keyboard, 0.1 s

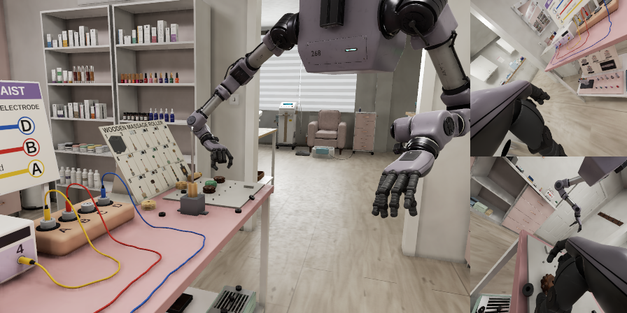R -55 322 1455, 11 95 -27, 67 -28 -69, 38, tips 15 10 115, 24 82 116, 5 44 74, -11 40 66, -27 38 59. L 353 244 697, -6 97 -24, 85 17 49, 96, tips 15 12 123, 26 -105 124, 5 -106 125, -16 -106 122, -40 -102 103. Base. Camera 1141, 0 18 98, 100 -1 0

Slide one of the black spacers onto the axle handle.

R> d1 f6 w2 q1 j1
